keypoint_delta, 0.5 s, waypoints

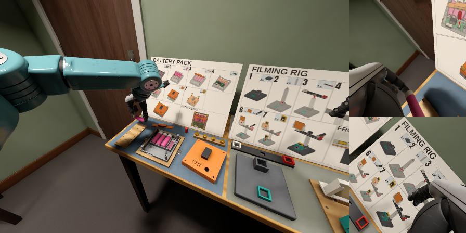R 419 171 199, 0 100 0, 20 0 98, 96, tips 15 -12 123, 21 106 124, 4 106 125. L -159 299 419, 0 100 0, 86 0 -51, 40, tips 15 -8 125, 15 -83 125, 7 -44 64. Base. Head 12 36. Camera 362, 0 58 81, 100 0 0

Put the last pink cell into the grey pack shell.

R500500500 L569459450465500488538500511t501483499i501516498m500499499 E501500
